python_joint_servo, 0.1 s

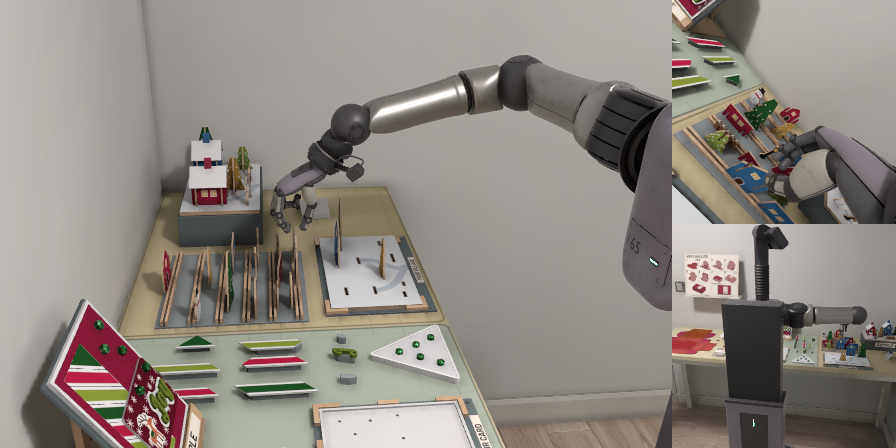R joints 107 85 61 92 -96 -40 10, 504 -421 116, 0 0 -100, 100 0 0, 14, tips 13 26 104, 20 53 105, 5 53 105, -8 34 55. Torso joints 788. Base. Camera 550 622 614, -10 -90 -43, -99 11 1
arm.servo_j([1.862, 1.487, 1.057, 1.611, -1.671, -0.706, 0.181])
arm.gripper.move(0.014)
arm.move_thumb(0.013, 0.026, 0.104)
arm.move_index(0.020, 0.053, 0.105)
arm.move_middle(0.005, 0.053, 0.105)
arm.move_ring(-0.008, 0.034, 0.055)
torso.move(0.788)
base.move(0.000, 0.000, 0.000)

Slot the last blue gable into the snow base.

arm.servo_j([1.825, 1.476, 1.025, 1.601, -1.685, -0.633, 0.207])
arm.gripper.move(0.015)
arm.move_index(0.020, 0.054, 0.105)
